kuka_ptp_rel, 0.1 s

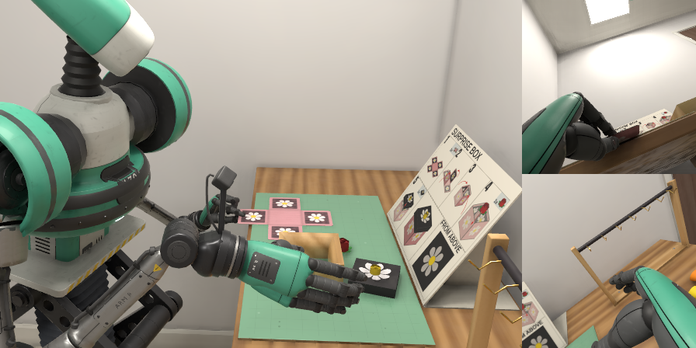R joints 13 20 -13 137 16 -62 83, 507 -74 233, 44 80 -40, 88 -48 2, 96, tips 15 -12 123, 21 106 124, 4 106 125, -13 107 122, -28 104 102. L joints -37 13 35 70 0 98 42, 163 461 7, 99 -13 -4, -4 0 -100, 0, tips 15 -40 125, 17 -53 126, 6 -44 74, -10 -40 66, -21 -39 60. Torso joints 229. Camera 637 -758 654, -30 88 -37, 94 33 1

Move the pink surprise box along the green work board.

L: SET_thumb({thumb_x 0.1, thumb_y -4.6, thumb_z -1.0})
L: SET_index({index_x 0.4, index_y 2.7, index_z -0.4})
L: SET_little({little_x 0.0, little_y 0.0, little_z -1.0})
